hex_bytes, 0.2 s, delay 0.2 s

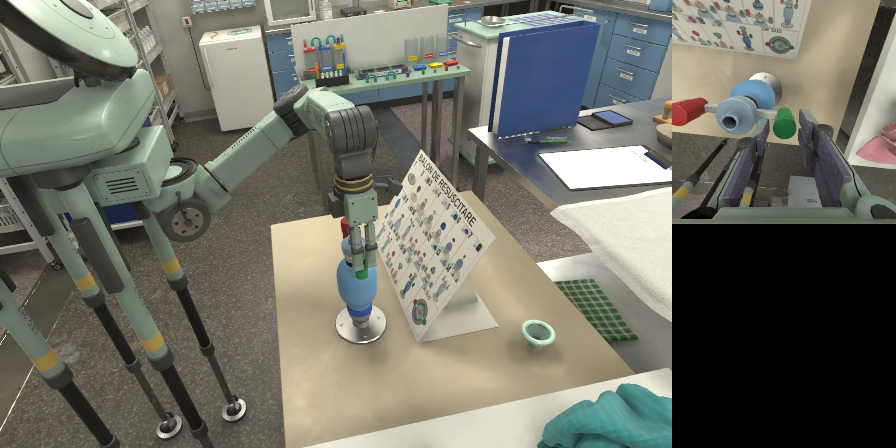R -2 498 622, 0 100 0, 29 0 -96, 37. Base. Camera 767, -5 57 82, 100 10 0

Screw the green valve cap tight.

8008008007FE803314B04800800800
